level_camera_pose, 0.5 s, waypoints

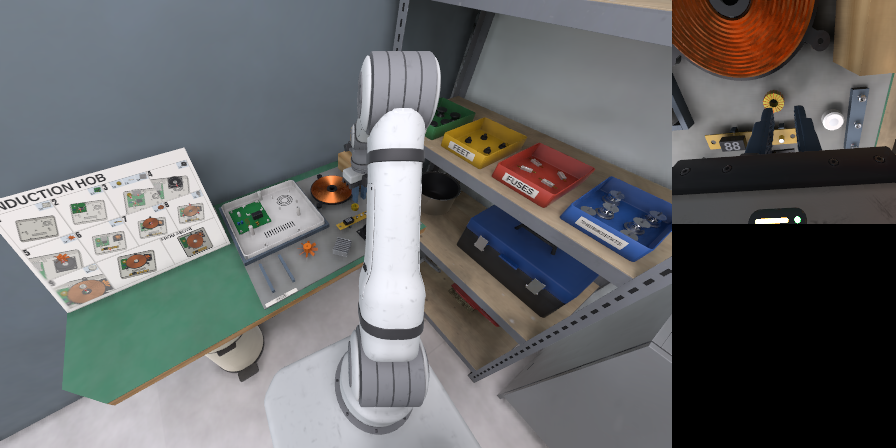R 79 592 649, 0 100 0, 85 0 53, 22. Base. Camera 648, 0 75 66, 100 0 0
R520648412500600500585500553022 B500500500

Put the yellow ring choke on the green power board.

R517647411501600499585500553042
